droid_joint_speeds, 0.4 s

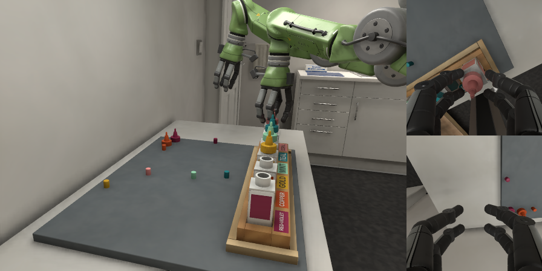R joints 21 9 81 28 134 130 31, 590 -396 206, 23 -8 -97, 17 99 -4, 33, tips 18 -24 146, 18 24 146, -18 24 147, -18 -25 147. L joints -51 15 83 4 134 128 -118, 405 -200 145, 0 0 -100, -55 -84 0, 33, tips 18 24 147, 18 -24 147, -18 -24 146, -18 24 147. Torso joints 726. Base. Camera 403 652 355, 23 -92 -31, -97 -25 2

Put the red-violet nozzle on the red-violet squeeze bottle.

[0.00, 0.00, 0.00, 0.00, 0.00, 0.00, 0.00, 0.54, 0.000, -0.031, 0.000, 0.000, 0.030, -0.001, 0.000, 0.030, 0.000, 0.000, -0.030, 0.000, 0.01, 0.18, 0.15, -0.15, -0.20, 0.31, -0.21, 0.73, 0.000, 0.000, 0.000, 0.000, 0.000, 0.000, 0.000, 0.000, 0.000, 0.000, 0.000, 0.000, 0.000, 0.000, 0.000, 0.000]
